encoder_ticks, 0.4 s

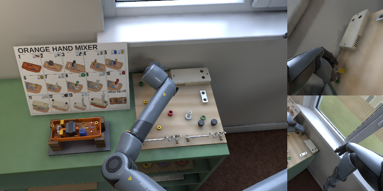R joints 24 90 27 107 -89 104 -157, 421 -331 405, 0 0 -100, 100 0 0, 96, tips 17 -13 122, 29 106 123, 6 107 125, -18 107 121. L joints 57 35 -56 87 43 -57 12, 698 35 62, 22 15 -96, -70 71 -5, 25, tips 17 -26 124, 25 -68 125, 6 -68 125, -13 -40 66. Torso joints 603. Camera 104 381 1011, 48 -24 -84, -41 -91 4
2319,3076,2359,3263,1038,3226,266,96,17,-13,122,29,106,123,6,107,125,-18,107,121,2692,2449,1411,3036,2541,1405,2181,25,17,-26,124,25,-68,125,6,-68,125,-13,-40,66,603

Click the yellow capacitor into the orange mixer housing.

2319,3076,2359,3264,1038,3226,266,96,17,-13,122,29,106,124,6,107,125,-18,107,121,2691,2453,1394,3034,2538,1421,2190,21,17,-29,124,25,-65,125,6,-65,125,-13,-40,66,603
